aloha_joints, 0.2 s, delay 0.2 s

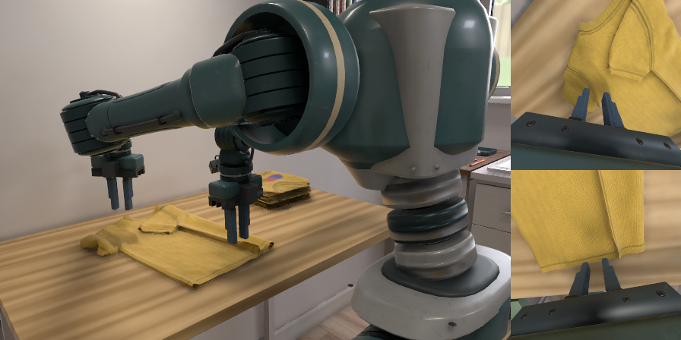R joints 72 1 -94 100 -108 89 93, 311 85 862, -1 0 -100, 12 -99 0, 23. L joints 76 25 -78 56 76 -87 -20, 603 209 889, 1 1 -100, -77 -64 -1, 24. Torso joints 404. Base. Camera -305 561 1186, 74 -63 -23, -65 -76 -2
[1.331, 0.434, -1.369, 0.977, 1.326, -1.526, -0.356, 0.22, 1.252, 0.017, -1.635, 1.741, -1.888, 1.553, 1.618, 0.21, 0.404, 0.000, 0.000, 0.000]

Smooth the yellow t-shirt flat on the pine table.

[1.323, 0.534, -1.341, 0.997, 1.327, -1.533, -0.375, 0.22, 1.246, -0.148, -1.634, 1.578, -1.890, 1.551, 1.610, 0.21, 0.404, 0.000, 0.000, 0.000]
